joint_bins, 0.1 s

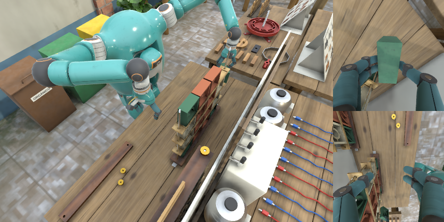R joints 113 76 -87 102 -63 91 36, 430 -245 421, -2 6 -100, -98 -21 1, 66, tips 0 -42 145, 12 41 146, -12 41 146. L joints 102 100 -119 111 -77 56 73, 360 435 203, 3 -9 -100, 63 78 -5, 38, tips 0 28 145, 12 -27 146, -12 -27 146. Torso joints 485. Base. Camera 839 -498 1049, -46 40 -80, 68 73 -3

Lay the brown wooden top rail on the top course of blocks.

120 138 126 137 122 122 123 134 128 128 128 128 128 128 128 128 128 136 129 136 137 131 141 130 48 128 128 128 128 128 128 128 128 128 128 128 128 128
